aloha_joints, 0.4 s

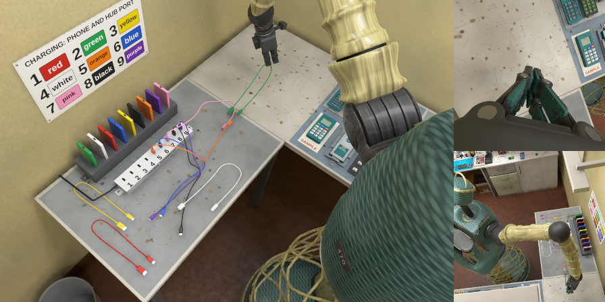R joints 159 49 -75 113 -29 -20 -54, 68 -832 192, -34 -1 -94, -2 100 0, 2. Torso joints 806. Camera 506 108 1117, -17 -51 -84, -98 20 7
[2.774, 0.852, -1.313, 1.967, -0.512, -0.357, -0.934, 0.01, 0.806]

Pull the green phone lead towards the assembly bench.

[2.777, 0.872, -1.309, 1.939, -0.512, -0.373, -0.940, 0.00, 0.806]
